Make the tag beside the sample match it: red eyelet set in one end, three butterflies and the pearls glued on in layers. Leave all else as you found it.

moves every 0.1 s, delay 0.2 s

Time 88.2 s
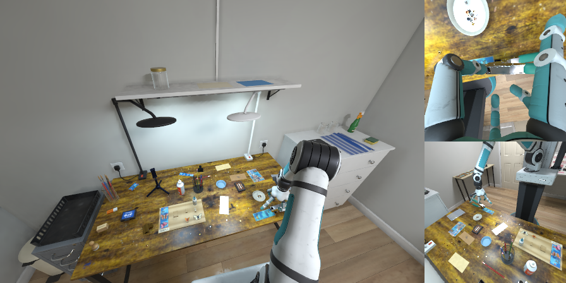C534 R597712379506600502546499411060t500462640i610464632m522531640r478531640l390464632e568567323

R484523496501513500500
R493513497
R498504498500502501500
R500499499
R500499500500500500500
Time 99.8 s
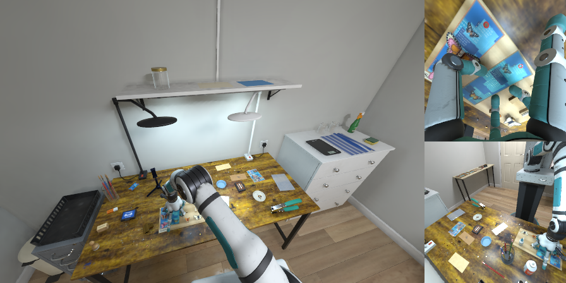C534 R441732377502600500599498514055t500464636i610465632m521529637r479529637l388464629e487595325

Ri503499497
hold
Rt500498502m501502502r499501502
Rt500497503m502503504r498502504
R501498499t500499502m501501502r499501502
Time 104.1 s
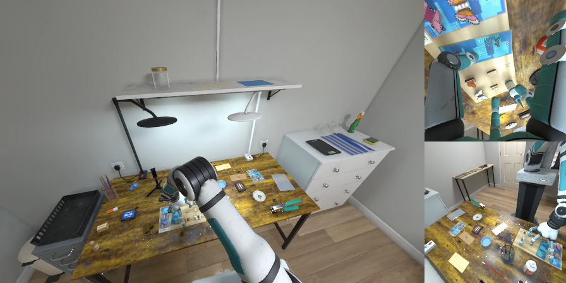C534 R453718380514595527579473555087t500442647i613463629m528540647r471540647l387464629e490579316

R510498501505490493500t500510500m498496500r502496500
R510500501504490493500t500511500
R510500501504490493500t500506500m499498500
R510500501504490493500t500502499r501499499
R510500501504490493500t500503500r501500500
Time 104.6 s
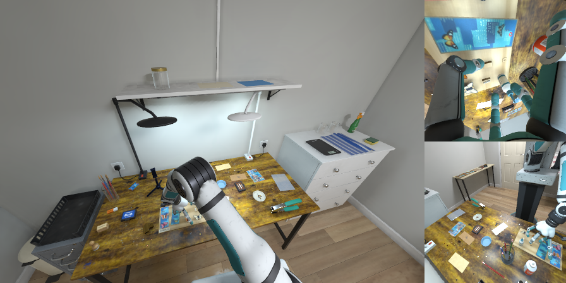C534 R458718382520590538561458567064t500458647i613463629m523532647r476532647l387464629e489579315

R510501502504491493500t500503500
R511502502504491492500
R511503502504491492500
R509502502503493494500
R506502502502495496500
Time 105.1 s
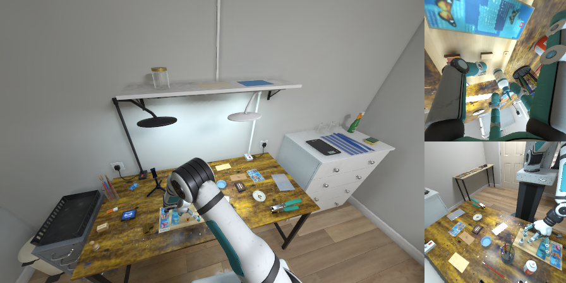C534 R464719383524584548542446573062t500461647i613463629m523531647r477532647l387464629e488580315

R504501501
R502500500501499499500
hold
hold
R503502501
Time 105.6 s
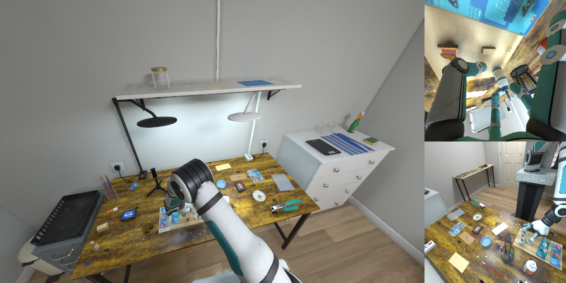C534 R465720384525582551536443574062t500461647i613463629m523531647r477532647l387464629e487581315

R504505503
R505507506
R505507507
R505507507
R504506506
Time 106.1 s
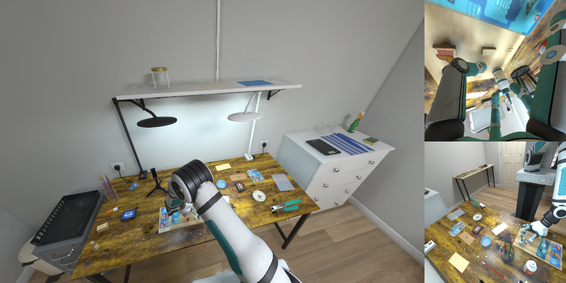C534 R467723387525582551536443574062t500461647i613463629m523531647r477532647l387464629e487583318

R503504505
R503502503t500503500m499499500r501498500
R502501501501500500500t500506500m497496500r503495500
R502500500502500499500t500506500m497496500
R501500499502500499500t500506500m497496500r503495500
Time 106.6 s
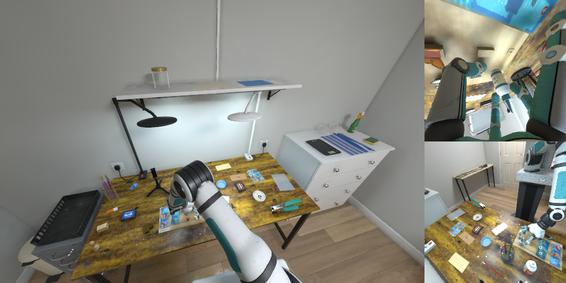C534 R468725389525582552536442573058t500464647i613463629m522530647r478530647l387464629e487586319

R501500500502500499500t500501499m499499499r501499499
R501500500503500499500t500503499i497501503m498498499r502498499l502501502
R501499500504500498500t500502499i494502505l504501504
R501499500505500498500t500503499i494502505m497498499r503497499l505501504
R501500500504500498500i495501504l506502505
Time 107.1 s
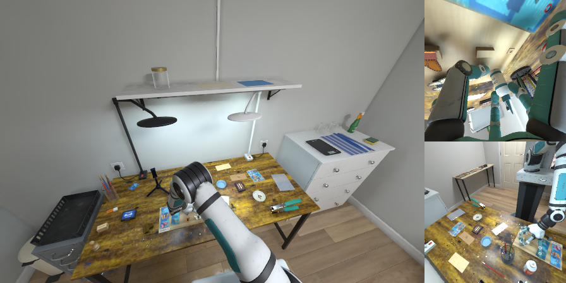C534 R468726390527579555535438571050t500470646i612464630m521527646r479527647l388464630e486587319

R502500500503500499500i495502504l506502505
R501499500503500499500i495502504l505502504
R502500499l504501503
R501500500503500499500
R502501500504500498500
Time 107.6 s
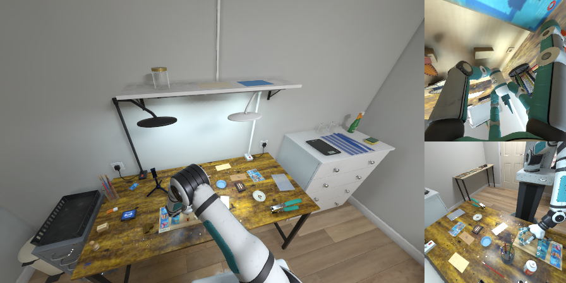C534 R468726390530574560533433567047t500472645i603467637m521526646r480525646l397467637e484589319

R501502499505500497500
R501502499507500496500
R501502499508500496500
R501500500506500498500i499500500
hold
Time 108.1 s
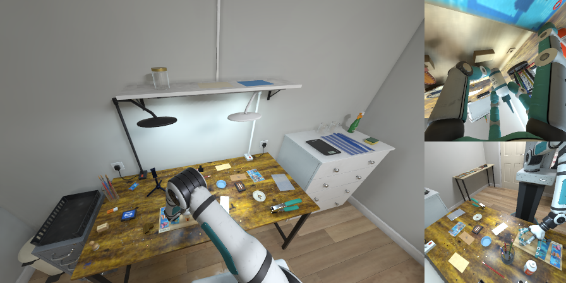C534 R468727391534566568529424559046t500472645i602467638m521526646r480525646l398467638e481594318

R501496500
R501493499
R501486499
R501483499
R501488499
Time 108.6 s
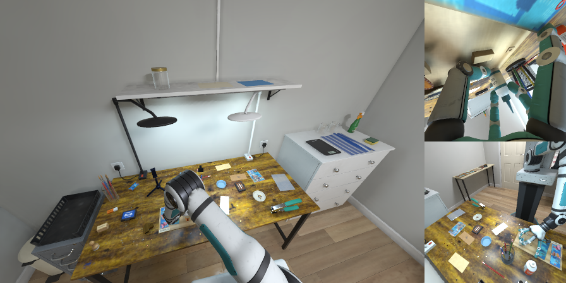C534 R469725391534564569528423557046t500472645i601467638m521526646r480525646l398467638e481592317

R501495500
hold
hold
hold
hold
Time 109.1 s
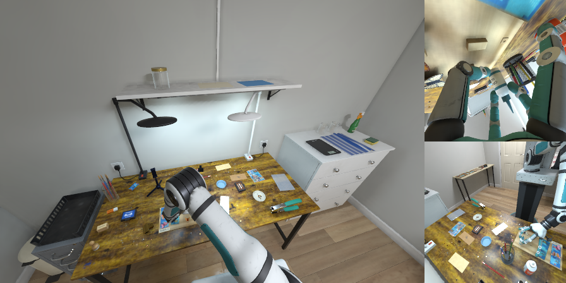C534 R469721391534564569529423557046t500472645i601467638m521526646r480525646l398467638e482590317

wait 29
R500488499498497497500t500501500m497498499r503499499
R498478498497492492500t500502500i497501502m496497499r504498499l504501502
R495473498496487486500t500502499i496501503l505502503
R494474498495483480500t500502499i495501503m496497499r504497499l506502504
R493477498494480477500i495502503m496498499l506502503
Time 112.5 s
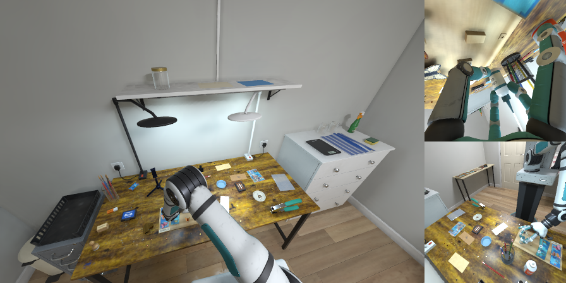C534 R468716390534563570517423562044t500473645i600468639m520525646r480524646l400467639e483585314

R493482498494480476500i494502503l505502503
R493486498494480475500r504499499l504501502
R491488498494480475500i497501502
R492490498494481475500
R492492498494482475500
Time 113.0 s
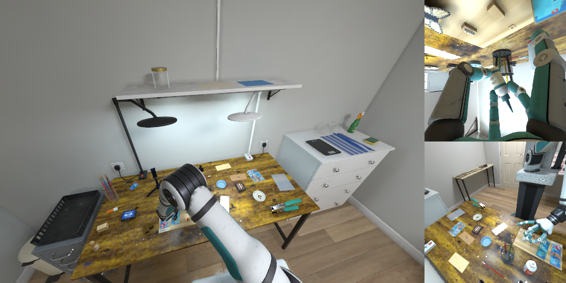C534 R463706390533557575461436566041t500475644i593470643m520523646r480522646l407470643e482581310

R493493498494482475500
R493494497494482474500
R493495497495482473500
R492496498495483474500
R492496498495484474500
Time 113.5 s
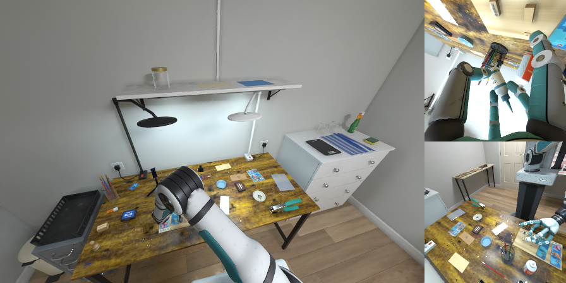C534 R458702389532549581415477547041t500475644i592470644m520523646r480522646l408470644e480583308

R492497498495484473500
R493498498495484472500
R493499498494485472500
R493500497495485472500
R492500497495485472500
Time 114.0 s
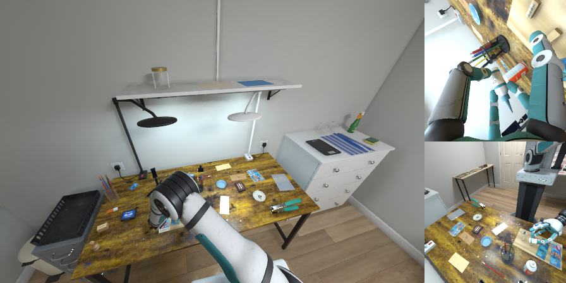C534 R453701389530542586406528519041t500475644i592470644m520523646r480522646l408470644e477586307

R492501498495486472500
R493502498496487472500
R493505498496487471500
R492505498496487471500
R492507498496488471500
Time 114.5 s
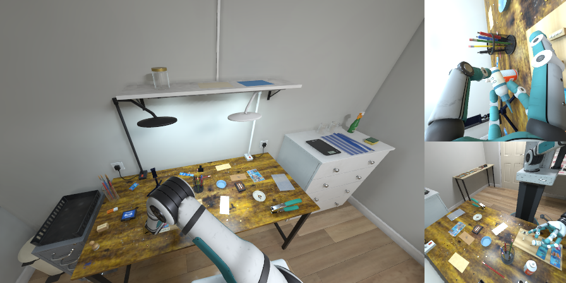C534 R449702388528535589429570495041t500475644i592470644m520523646r480522646l408470644e473591306

R493510498496489470500
R493516498496489470500
R493521497496490472500
R495522497497492479500
R498520498499495486500
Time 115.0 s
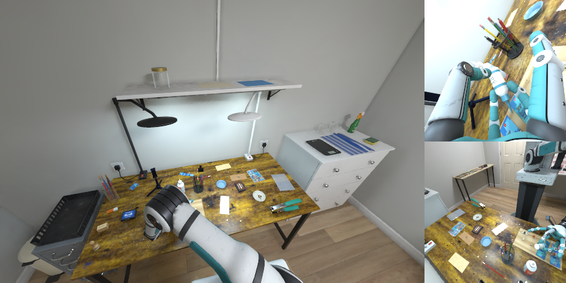C534 R444708387526527593479595478041t500475644i592470644m520523646r480522646l408470644e468602305

R500512499500497493500
hold
hold
hold
R501499500
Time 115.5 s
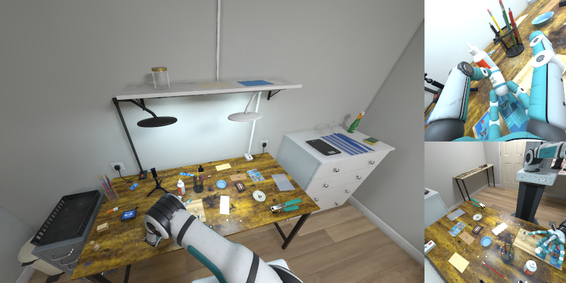C534 R443716387524524594499597475041t500475644i592470644m520523646r480522646l408470644e467608306

hold
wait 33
R501501499501500500500
R501504498502500500500
R501507497503500499500
R500508497503500499500
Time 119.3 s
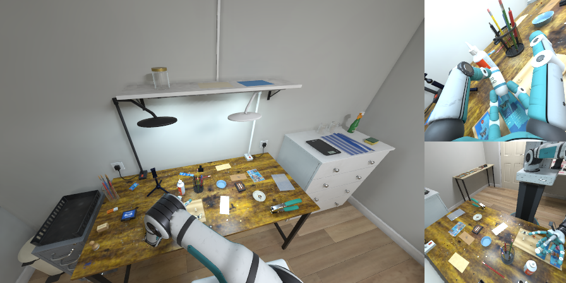C534 R443717387524523594499597477041t500475644i592470644m520523646r480522646l408470644e467610306

R500507498502500500500
R501504499
R501503499
R501502499
hold
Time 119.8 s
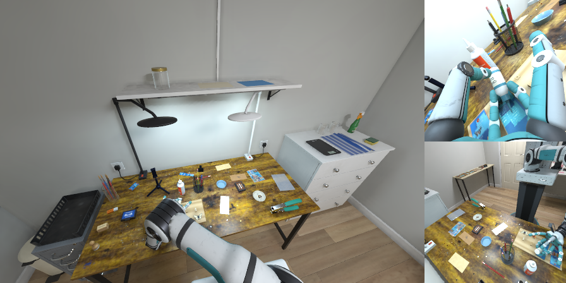C534 R443721386524520595499598479041t500475644i592470644m520523646r480522646l408470644e466615306

hold
R501497500
R501494500
R501491499
R501489499
R501489499
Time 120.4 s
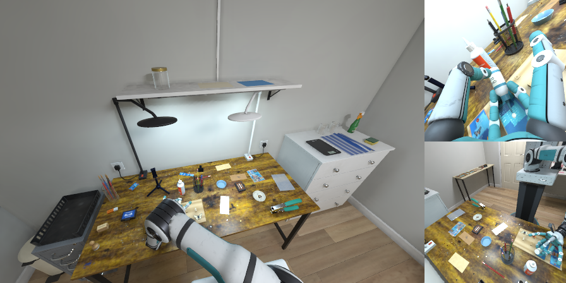C534 R443719386524520595499598479041t500475644i592470644m520523646r480522646l408470644e466614305

R501491500
R501495499
hold
R501498499
hold
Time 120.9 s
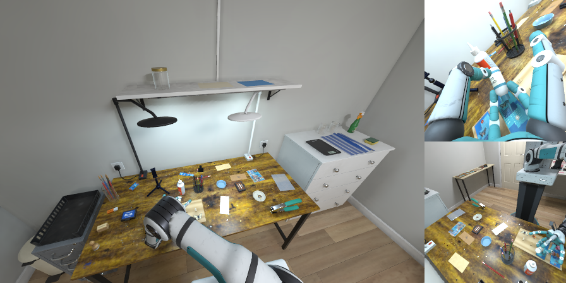C534 R443716386524520595499598479041t500475644i592470644m520523646r480522646l408470644e466611305

hold
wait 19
R494496491500499501500
R485494482501497501500
R474497470501495502500
R469502464500494503500
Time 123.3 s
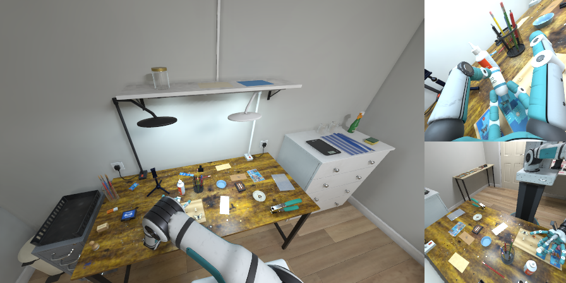C534 R439715383522520595499598480041t500475644i592470644m520523646r480522646l408470644e465610302

R473506468500495502500
R482508479501497501500
R492506490
R499502496500499501500
hold
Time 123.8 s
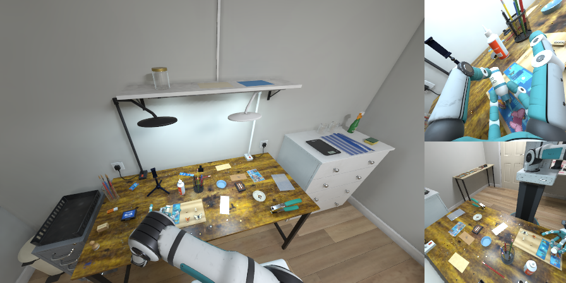C534 R427718370515520597498598481041t500475644i592470644m520523646r480522646l408470644e460614293

hold
hold
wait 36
R500501500
R500503500
R501505499
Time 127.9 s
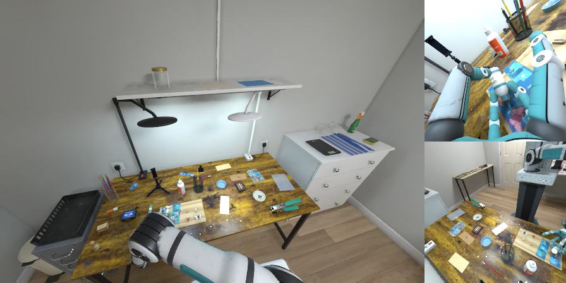C534 R427719370514520597497598480041t500475644i592470644m520523646r480522646l408470644e460614293

R501506499
R501506499
R501505499
R501503499
hold
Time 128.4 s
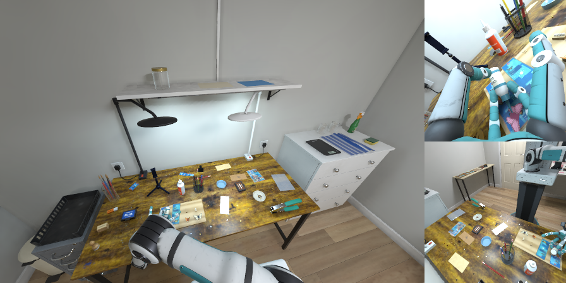C534 R427722370514520597497598480041t500475644i592470644m520523646r480522646l408470644e460617293

hold
hold
R501497499
R501495500
R501491500
R501489499
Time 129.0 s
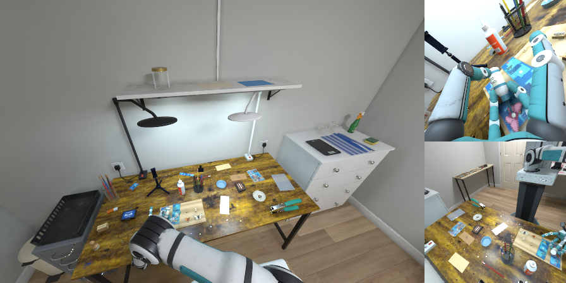C534 R427722370514520597497598480041t500475644i592470644m520523646r480522646l408470644e460617293

R501489499
R501491499
hold
hold
hold
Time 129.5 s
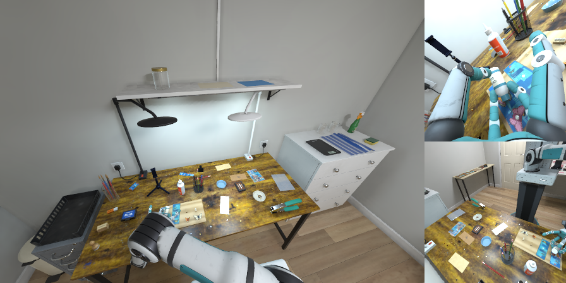C534 R427718370514520597497598480041t500475644i592470644m520523646r480522646l408470644e460613293

hold
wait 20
R511493502
R524489504
R541488508
R554491510
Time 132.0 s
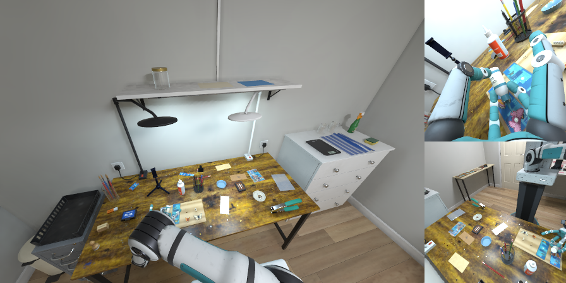C534 R432715371514520597497598480041t500475644i592470644m520523646r480522646l408470644e461609295

R560496512
R558501511
R547505508
R532507505
R516505502
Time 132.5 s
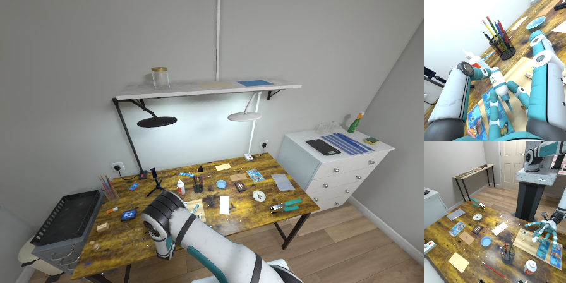C534 R459715376514520597497598480041t500475644i592470644m520523646r480522646l408470644e468602305

hold
hold
hold
hold
hold
hold
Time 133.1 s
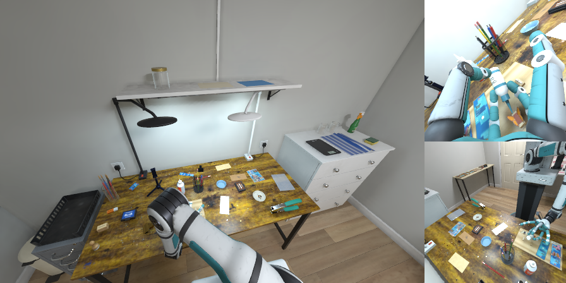C534 R463716377514520597497598480041t500475644i592470644m520523646r480522646l408470644e469603307

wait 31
R501501499
R501503499
R501505499
R501506499
R501506499
R500505499
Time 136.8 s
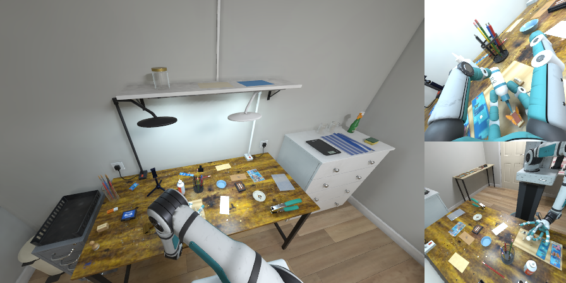C534 R463719377514520597497598480041t500475644i592470644m520523646r480522646l408470644e469606308

R500503499
R501501499
hold
hold
R501497500
R501495500
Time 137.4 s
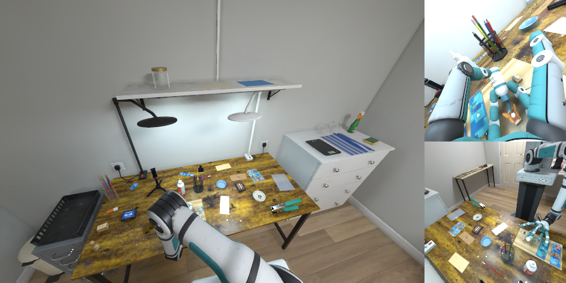C534 R463721377514520597497598480041t500475644i592470644m520523646r480522646l408470644e468607308

R501491499
R501489499
R501489499
R501491499
hold
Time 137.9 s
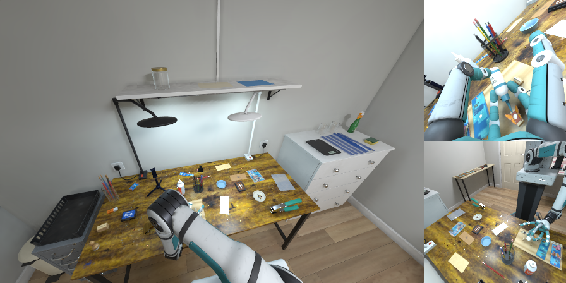C534 R463717377514520597497598480041t500475644i592470644m520523646r480522646l408470644e469604307

hold
hold
R501498500
hold
hold
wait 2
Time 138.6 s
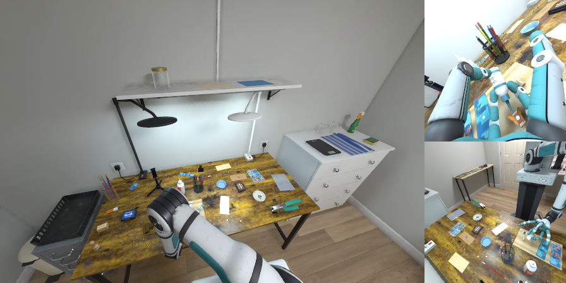C534 R463716377514520597497598480041t500475644i592470644m520523646r480522646l408470644e469603307

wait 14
R511496500499508501500
R524494502498516503500
R537495503499526505500
R546499504501532505500
R540503503503529503500
R530506502504521501500
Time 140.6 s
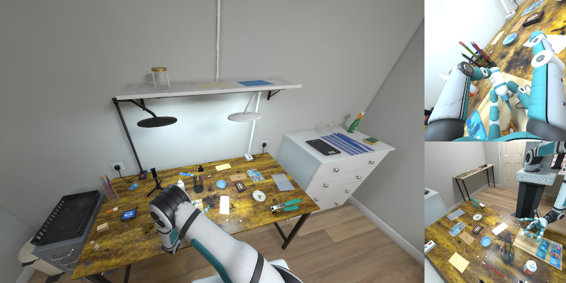C534 R480715378549522584483597484041t500475644i592470644m520523646r480522646l408470644e471601310

R516504500503511500500
hold
R501499499501501500500
hold
hold
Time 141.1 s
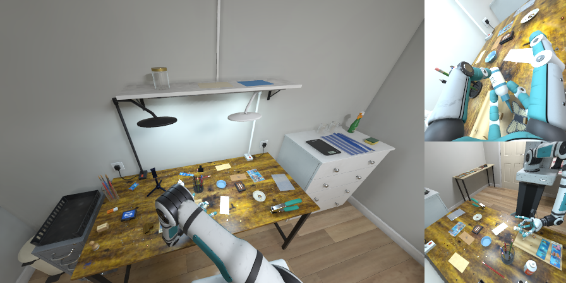C534 R486716378561520577481598490041t500475644i592470644m520523646r480522646l408470644e472606313

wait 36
R501501499
R501503499
R501506498
R500507498
R500506499
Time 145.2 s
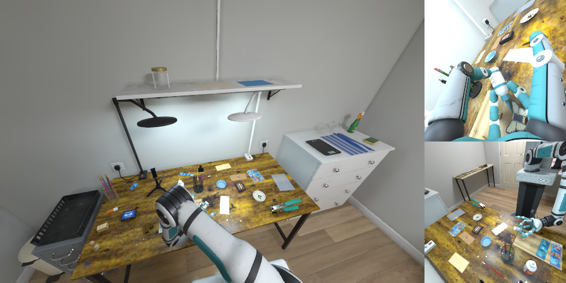C534 R486717378561519577481598490041t500475644i592470644m520523646r480522646l408470644e472608313

R501504500
R501503499
R501501499
hold
hold
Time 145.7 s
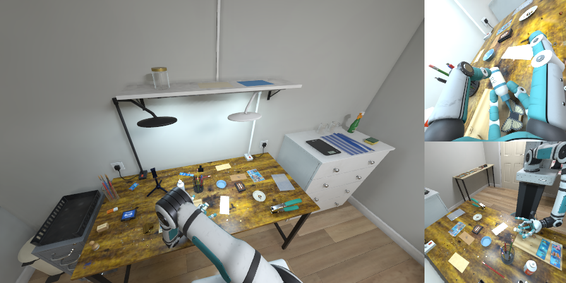C534 R486721378561519577481598490041t500475644i592470644m520523646r480522646l408470644e471611313

R501497499
R501495499
R501492500
R501489500
R501489499
R501491499
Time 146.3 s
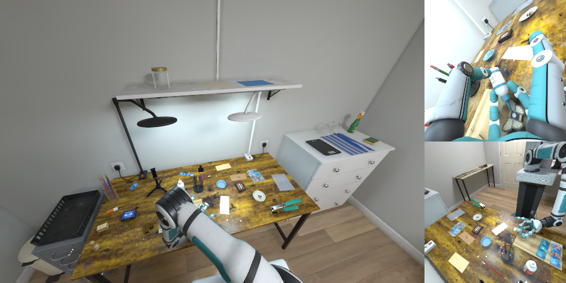C534 R486718378561519577481598490041t500475644i592470644m520523646r480522646l408470644e472608313

hold
hold
hold
hold
hold
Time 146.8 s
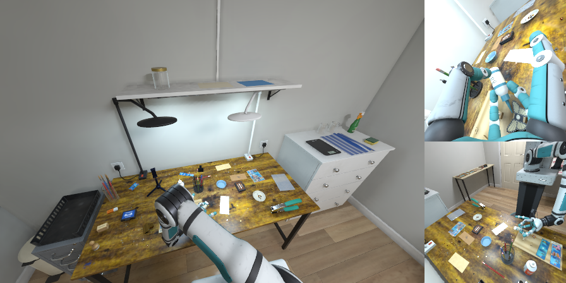C534 R486716378561519577481598490041t500475644i592470644m520523646r480522646l408470644e472606313

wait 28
R500489500502501504500
R499479501505502510500
R497474503508503517500
R497475504511504523500
R496479505513505527500
R495485505513506528500
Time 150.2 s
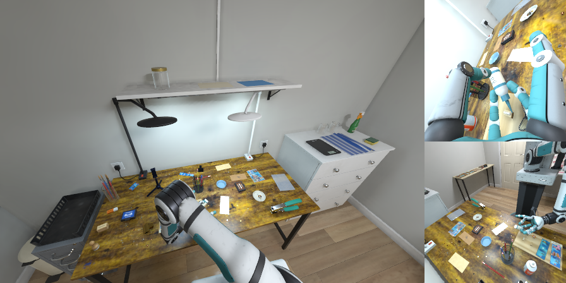C534 R485708379559524577463593500041t500475644i592470644m520523646r480522646l408470644e475595311

R495489505513507528500
R495492505513508528500
R495494506512509528500
R496495506512509528500
R496496505511510528500
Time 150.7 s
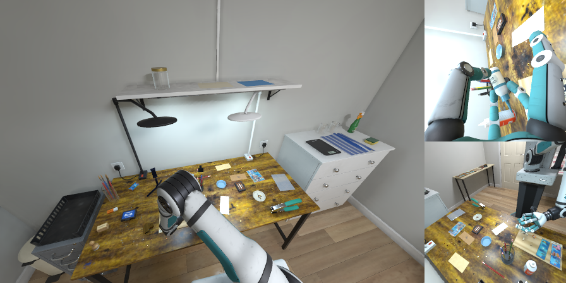C534 R481702382554535577424559526041t500475644i592470644m520523646r480522646l408470644e480585310

R495497504511510528500
R495498505510511528500
R496499505510512528500
R496500506510513527500
R495502505509513527500
